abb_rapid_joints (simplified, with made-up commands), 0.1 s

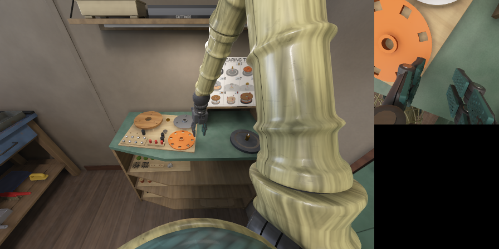R joints 149 9 -13 120 -1 -28 3, 615 -373 85, 0 0 -100, -30 -95 0, 48. Torso joints 635. Camera 126 -40 614, 69 -36 -63, -46 -89 0
MoveAbsJ [148.9,8.7,-12.9,119.8,-1.4,-27.9,3.4], v10, fine, tool0;
g_MoveTo 47.6;
Set_torso [634.7];

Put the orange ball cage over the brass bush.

MoveAbsJ [146.8,6.1,-9.3,118.2,0.8,-28.0,6.0], v300, fine, tool0;
